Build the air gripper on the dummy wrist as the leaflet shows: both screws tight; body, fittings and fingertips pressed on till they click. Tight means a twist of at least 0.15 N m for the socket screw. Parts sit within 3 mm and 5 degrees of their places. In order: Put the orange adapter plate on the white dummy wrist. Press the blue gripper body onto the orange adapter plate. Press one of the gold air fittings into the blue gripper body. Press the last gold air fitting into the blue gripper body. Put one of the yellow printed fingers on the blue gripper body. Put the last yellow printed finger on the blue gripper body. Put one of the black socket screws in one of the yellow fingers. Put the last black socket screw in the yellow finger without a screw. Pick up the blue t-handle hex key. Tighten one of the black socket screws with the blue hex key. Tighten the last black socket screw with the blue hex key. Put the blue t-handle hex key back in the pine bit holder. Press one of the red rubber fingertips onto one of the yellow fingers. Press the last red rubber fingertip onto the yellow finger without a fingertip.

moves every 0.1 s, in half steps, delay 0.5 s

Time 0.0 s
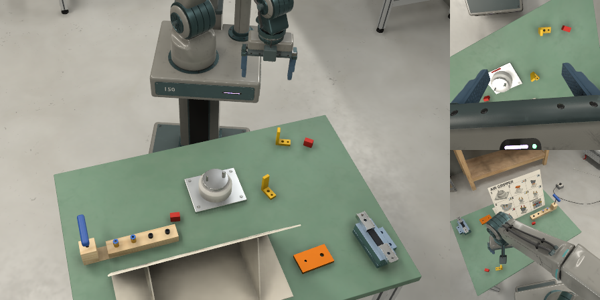C550 R537753526500600499600500493110e490666596

hold
B504500506
B515500520
B530501540
R502502496 B543502557
B549503565
B547503562
B540502552
B527501534
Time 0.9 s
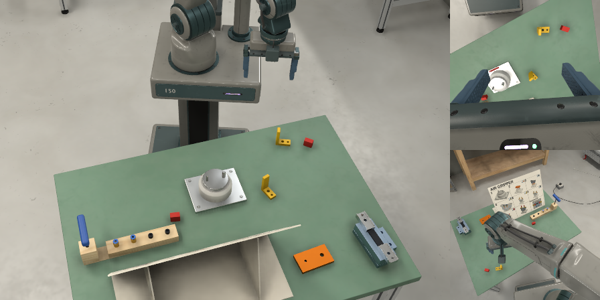C550 R541753524500600499600500498110e491666591

B512500515
R498498501
hold
hold
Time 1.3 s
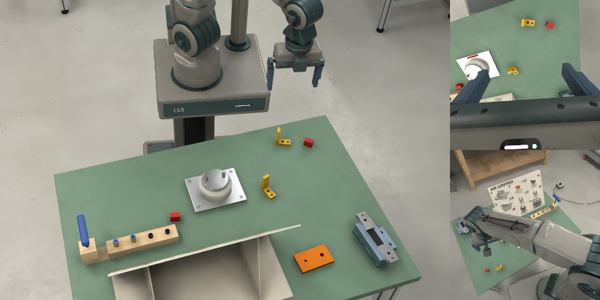C550 R558753515500600499599500516110e496666573

hold
hold
R501502496500502500500
R502512474500514500500
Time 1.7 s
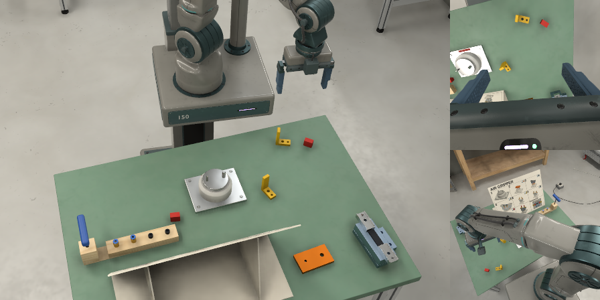C550 R559753515500600499598500518110e497666571

R505526448500528500500
R508542418500542500500
R511554400500552500500
R511562389500554500500
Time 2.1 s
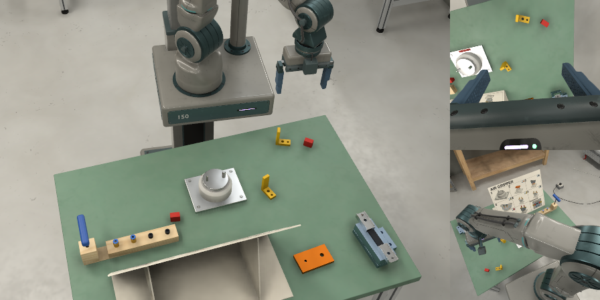C550 R559753514500600499599500517110e497666570

R509568389500554500500
R508574393500550500500
R509580397500546500468
R511582400498544500500
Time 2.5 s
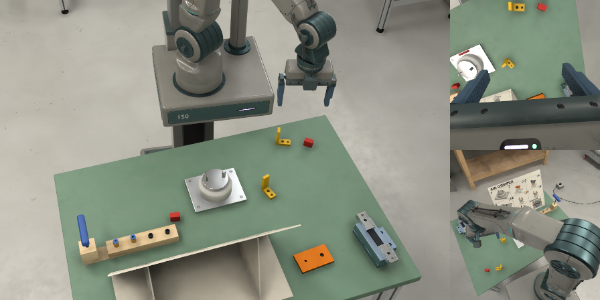C550 R560761500500600500600500491110e506668561

R511584400498542500500
R509584399499542498500
R509584397500544498500
R510580395498546500500
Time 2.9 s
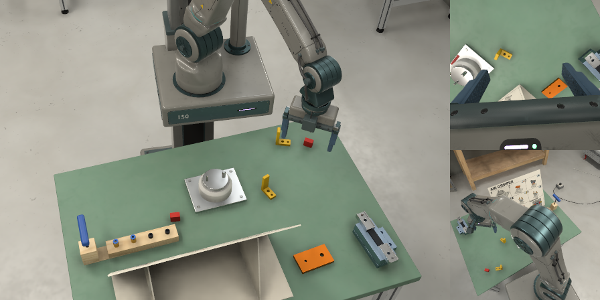C550 R563777476499600501589501454079e520676544

R510574393498550500500
R511566391498552500500
R508558395500552500500
R509544414500544500500
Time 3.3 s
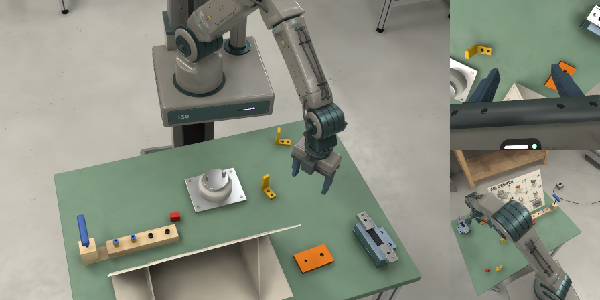C550 R564792458500600501574501433078e530689527

R507530438499534498500
R504512468
R501504488498506500500
hold
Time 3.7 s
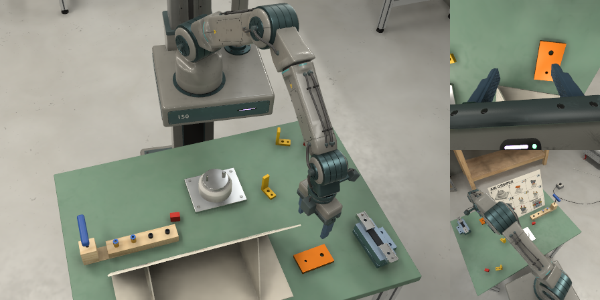C550 R566806437499600501547501412078e537709511

hold
hold
R500524498500494500500
R502550499500490500500
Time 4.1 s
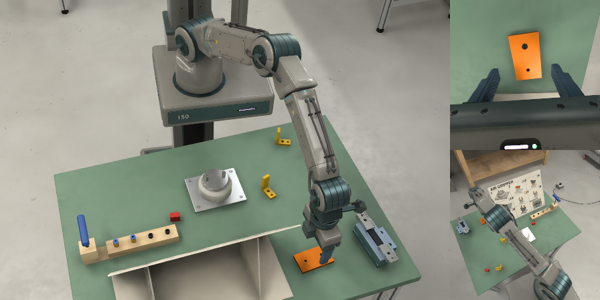C550 R567810429500600500533500406078e538717505

R502566499500492500500
R502560500
R500544500
R500528500
R500512500
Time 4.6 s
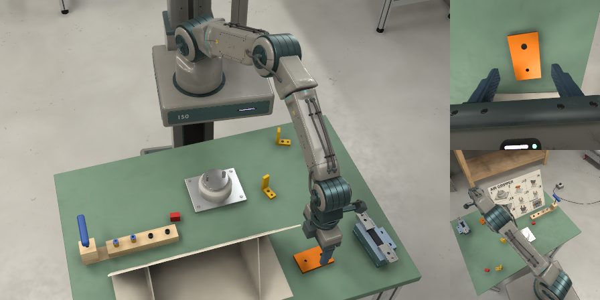C550 R567812429500600500535500406078e539720504

hold
hold
hold
R500498500500500500460
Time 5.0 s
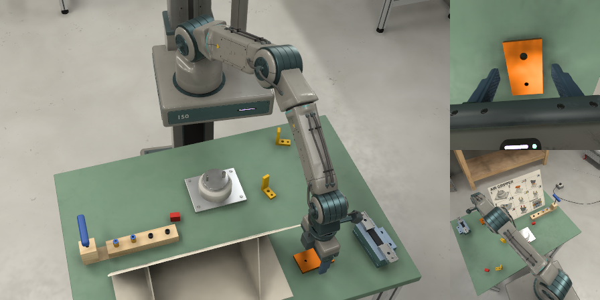C550 R567823429500600500537500407078e540725502

R500498500500500500460
R500500500500500500460
R500500500500500500490
R500500500500500500490
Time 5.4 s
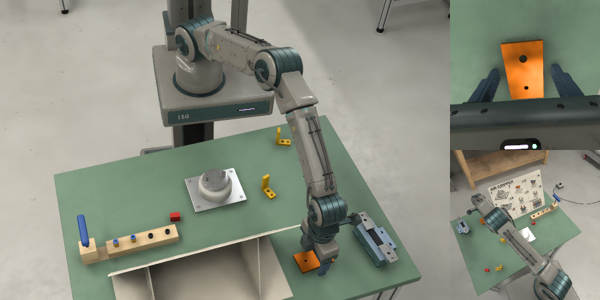C550 R568824429500600500537500407078e540725502

R500500500500500500490
R500496500
R500480500
R501460504
R511438521
R518426542
R513418573500502502500
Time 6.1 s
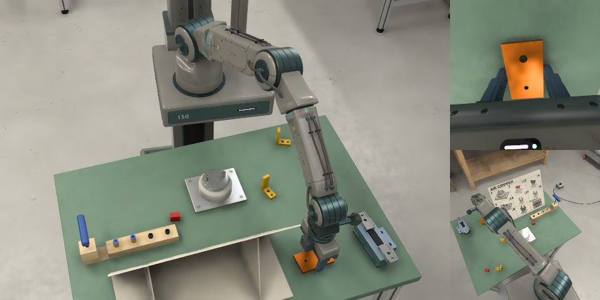C550 R568824429500600500537500407053e540725502

R492418599500504502500
R457434613500504500500
R428452614
R401468599502504500500
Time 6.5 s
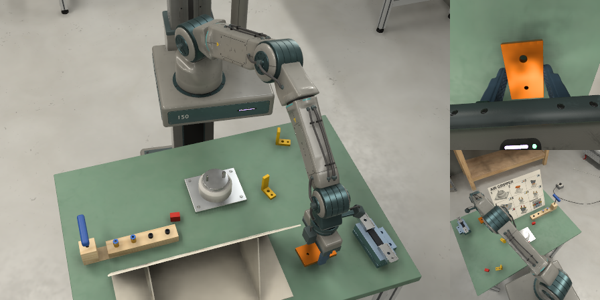C550 R570812434500600500537500407053e540717507

R386470583
R369474560502504500500
R361476543
R358484539502504500500
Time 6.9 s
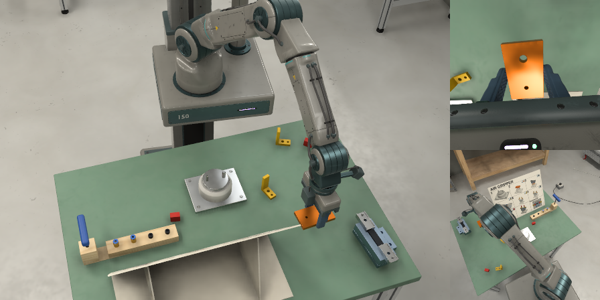C550 R563801453500600499535499406053e536695523

R361492544
R370508556500504500500
R383518563500504500500
R409522560
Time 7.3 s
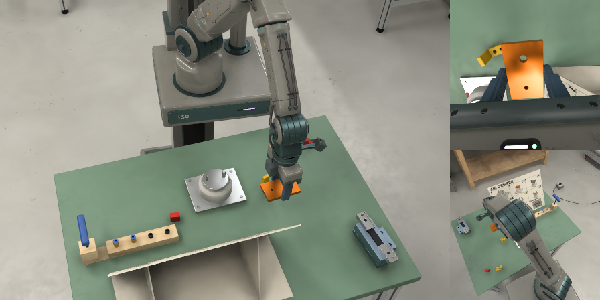C550 R535795467500600500533500406053e522681533

R439518547501502502500
R469512525
R489504510
hold
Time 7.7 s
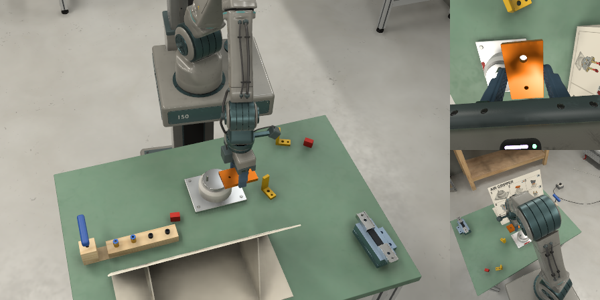C550 R512796477501600500530499405053e509675539

hold
hold
hold
hold
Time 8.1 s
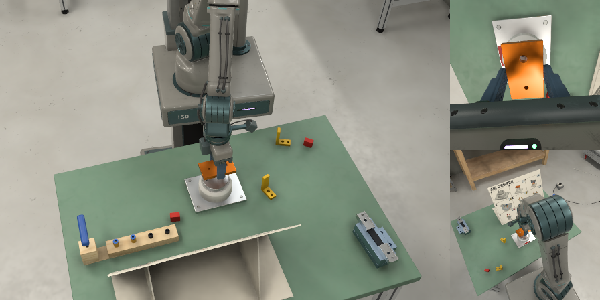C550 R504799483500600500530500405053e506674541

R500502500
R498506500
R496510501
R496512501
R496512501
R498512501498502500500
R498510501
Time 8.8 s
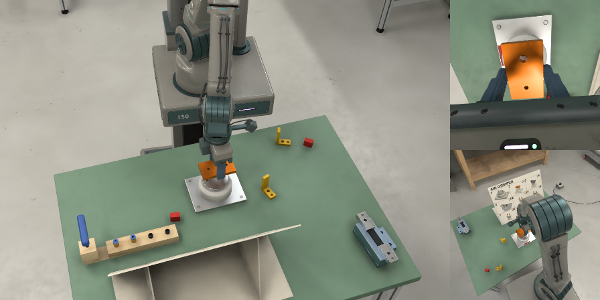C550 R504799483500600500530500405053e506674540

R500510502
R500510500
R500510500
R500510500
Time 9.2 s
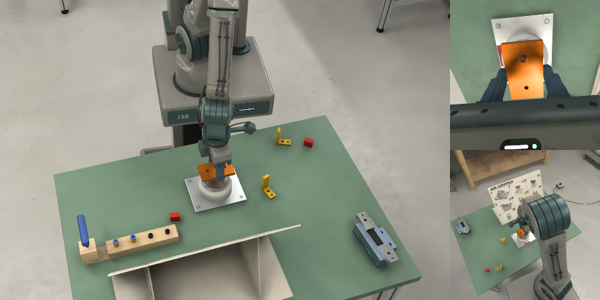C550 R503802483500600500530500404053e507675539

R500510500
R500510500
R498510500
R498510500
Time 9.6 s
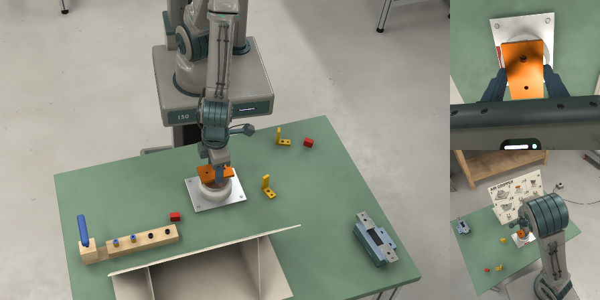C550 R503804484500600500529500404053e507675537

R500512500
R500512500
R500510500
R500510500
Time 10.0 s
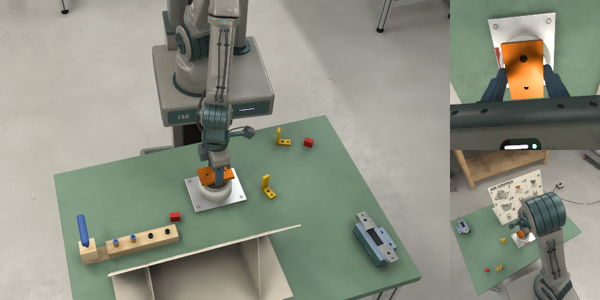C550 R503806484500600500529500404053e507676535

R500510500
R500508500
R500500500
hold
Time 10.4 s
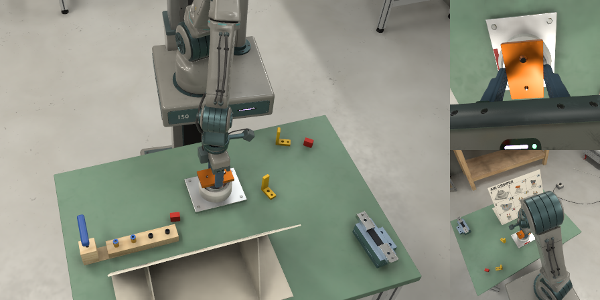C550 R503809483500600500529500404053e508677533

hold
hold
hold
hold
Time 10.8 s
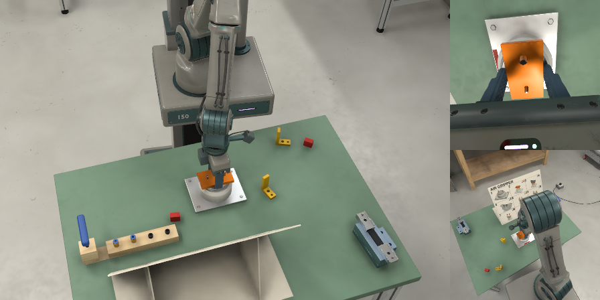C550 R503810483500600500529500404053e508678532

R500500500500500500514
R498500500500500500512
hold
hold
R500494500
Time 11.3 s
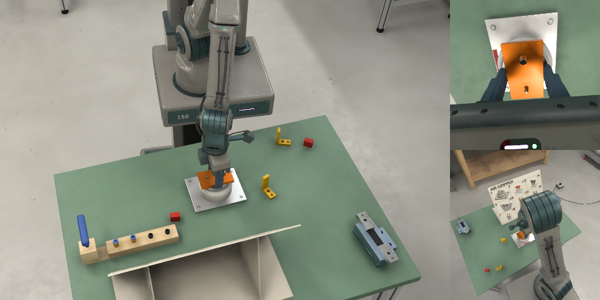C550 R503810483500600500529500404053e508678533

R500472500
R509450498500496500500
R539446485500480500500
R574454469500462500500
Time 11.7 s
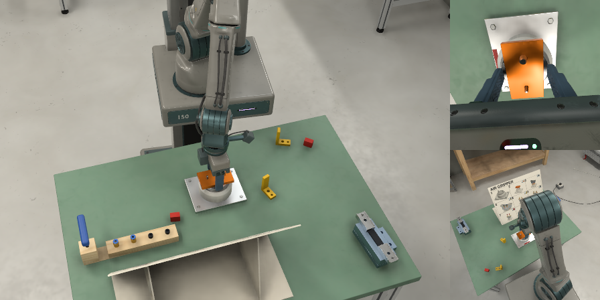C550 R503810483500600500529500404065e508678532

R604456456502448500500
R617454451500440500500
R624458449500438498500
R627468447500440498500
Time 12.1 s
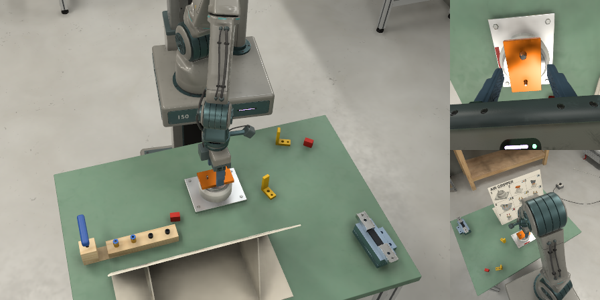C550 R508801482500600499537499407065e507675538

R629478446500442500500
R631486446500444500507
R631494446500446498500
R631500446499446498500
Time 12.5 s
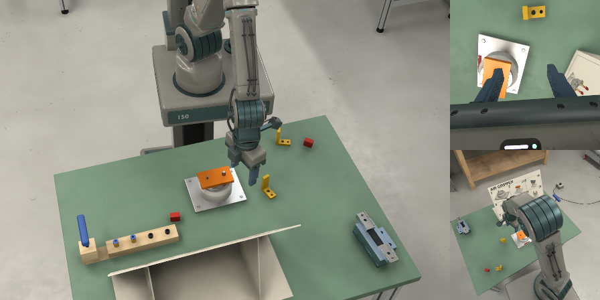C550 R528793473500600500567500426065e513676538

R629506446499446498500
R631514446499446498500
R629528446500444498500
R625542447498442500500
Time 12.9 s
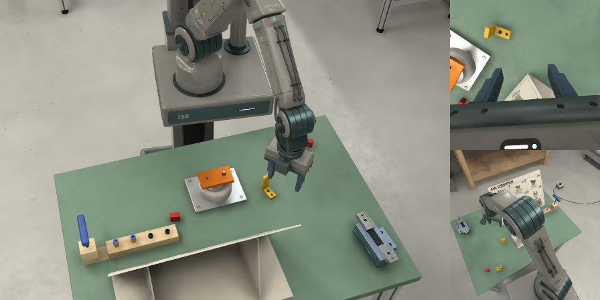C550 R554790462500600501590501457072e523684530

R618554449498442500500
R606558455499446498500
R583552463499456498500
R558536473499470498500
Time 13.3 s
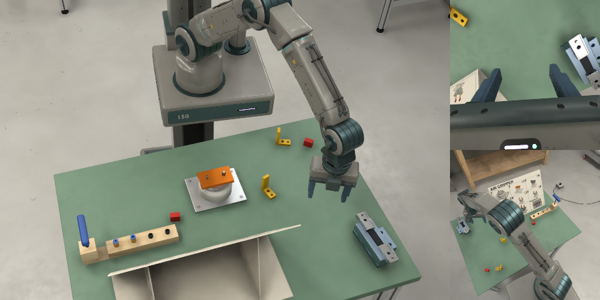C550 R580792452500600501600500494072e535699518

R528518486499484498500
R510506494
hold
hold
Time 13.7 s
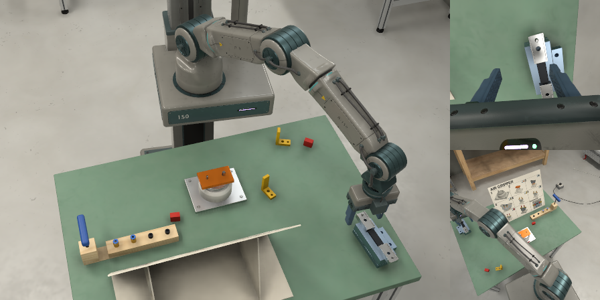C550 R602803443500600500595500531072e546723508

R500504498500500500500
R509520490500498502500
R517540482498496501500
R514560485
